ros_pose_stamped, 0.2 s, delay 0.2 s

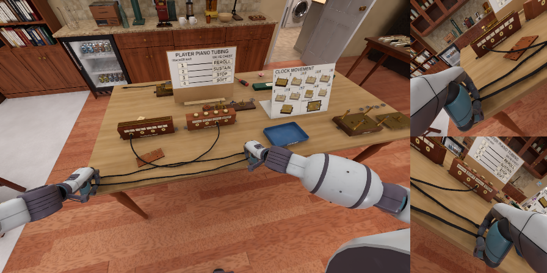R 538 -292 818, 10 -4 -99, 99 6 9, 0, tips 24 45 132, 27 70 136, 9 56 79. L 497 444 819, 9 4 -99, -99 -4 -9, 0, tips 24 -45 132, 27 -70 136, 8 -56 79. Base. Head -8 50. Camera 152 -11 1502, 64 -9 -77, -14 -99 0
right_pose: {position: {x: 0.5377, y: -0.2924, z: 0.8183}, orientation: {x: 0.686, y: 0.726, z: 0.019, w: 0.048}}
right_gripper: {position: 0.0000}
right_thumb: {thumb_x: 0.0235, thumb_y: 0.0452, thumb_z: 0.1323}
right_index: {index_x: 0.0272, index_y: 0.0696, index_z: 0.1355}
right_middle: {middle_x: 0.0086, middle_y: 0.0555, middle_z: 0.0794}
left_pose: {position: {x: 0.4970, y: 0.4439, z: 0.8186}, orientation: {x: -0.722, y: 0.690, z: -0.020, w: 0.046}}
left_gripper: {position: 0.0000}
left_thumb: {thumb_x: 0.0237, thumb_y: -0.0452, thumb_z: 0.1325}
left_index: {index_x: 0.0274, index_y: -0.0695, index_z: 0.1356}
left_middle: {middle_x: 0.0084, middle_y: -0.0556, middle_z: 0.0793}
base: {forward: 0.0000, left: 0.0000, turn_left: 0.000}
head: {pan: -0.138, tilt: 0.873}

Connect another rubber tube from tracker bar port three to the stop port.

right_pose: {position: {x: 0.5608, y: -0.2983, z: 0.9008}, orientation: {x: 0.668, y: 0.744, z: 0.006, w: 0.018}}
right_gripper: {position: 0.0003}
right_thumb: {thumb_x: 0.0271, thumb_y: 0.0634, thumb_z: 0.1226}
right_index: {index_x: 0.0312, index_y: 0.0517, index_z: 0.1243}
right_middle: {middle_x: 0.0086, middle_y: 0.0555, middle_z: 0.0789}
left_pose: {position: {x: 0.5168, y: 0.4216, z: 0.8987}, orientation: {x: -0.709, y: 0.705, z: -0.006, w: 0.015}}
left_thumb: {thumb_x: 0.0269, thumb_y: -0.0639, thumb_z: 0.1227}
left_index: {index_x: 0.0312, index_y: -0.0504, index_z: 0.1233}
left_middle: {middle_x: 0.0084, middle_y: -0.0555, middle_z: 0.0787}
base: {forward: 0.0001, left: 0.0000, turn_left: 0.000}
